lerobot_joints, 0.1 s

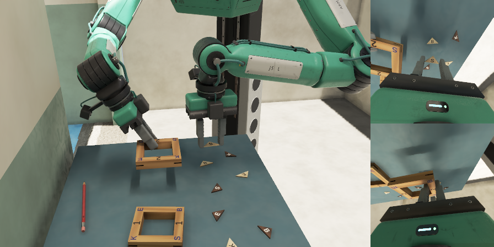R joints 52 -10 -58 52 -112 89 95, 567 181 88, -35 35 -87, -72 -70 1, 17. L joints 20 43 -34 113 47 -102 92, 476 290 85, 0 0 -100, -78 63 0, 39. Torso joints 770. Camera 1088 721 492, -69 -58 -43, -63 78 -3
{"right_j1.pos": 52.3, "right_j2.pos": -9.6, "right_j3.pos": -57.9, "right_j4.pos": 51.7, "right_j5.pos": -112.4, "right_j6.pos": 89.0, "right_j7.pos": 95.5, "right_grip.pos": 15, "left_j1.pos": 19.7, "left_j2.pos": 43.3, "left_j3.pos": -33.6, "left_j4.pos": 113.5, "left_j5.pos": 47.3, "left_j6.pos": -101.6, "left_j7.pos": 92.1, "left_grip.pos": 35, "t1.pos": 769.6}

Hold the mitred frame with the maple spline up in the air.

{"right_j1.pos": 52.4, "right_j2.pos": -9.7, "right_j3.pos": -57.9, "right_j4.pos": 51.6, "right_j5.pos": -112.3, "right_j6.pos": 89.0, "right_j7.pos": 95.3, "right_grip.pos": 0, "left_j1.pos": 22.2, "left_j2.pos": 43.1, "left_j3.pos": -38.0, "left_j4.pos": 115.0, "left_j5.pos": 48.0, "left_j6.pos": -101.6, "left_j7.pos": 81.3, "left_grip.pos": 28, "t1.pos": 769.7}
